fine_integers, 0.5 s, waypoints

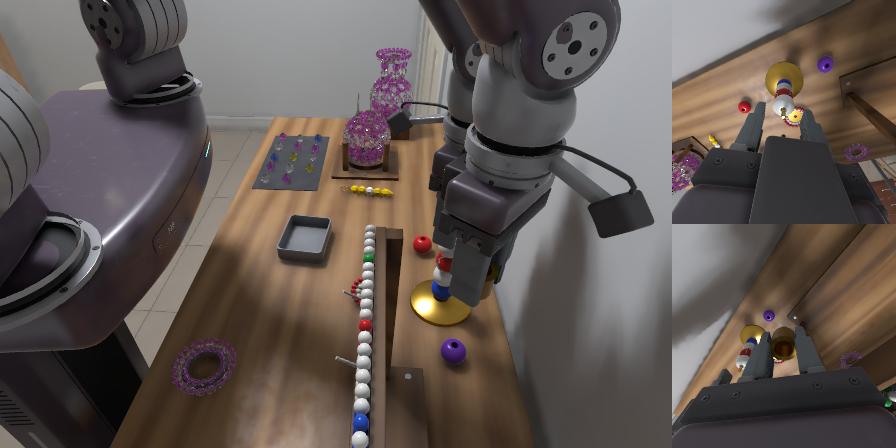R 453 -154 206, 0 0 -100, -74 -67 0, 31. L 477 -9 154, 0 1 -100, -64 -77 0, 50. Base. Camera 314 -434 501, 1 78 -62, 100 -3 -2
45313,-15423,20602,28724,-12701,-75,3140,47710,-895,15448,-29501,10690,88,5017,0,0,0

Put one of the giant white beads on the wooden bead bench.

45326,-15423,20627,28716,-12696,-72,2159,47721,-804,11961,-29491,10687,56,5017,-18,-8,0
